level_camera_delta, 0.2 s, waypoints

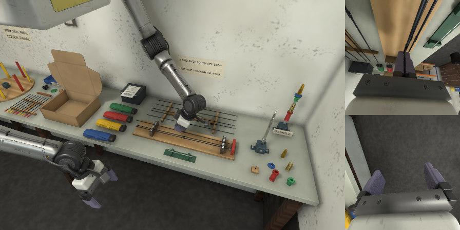R -238 644 356, 40 91 -14, -32 0 -95, 94. L 25 670 685, -37 92 13, -32 0 -95, 2. Base. Camera 742, 0 65 76, 100 1 0

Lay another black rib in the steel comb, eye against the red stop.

L499510500500500501498
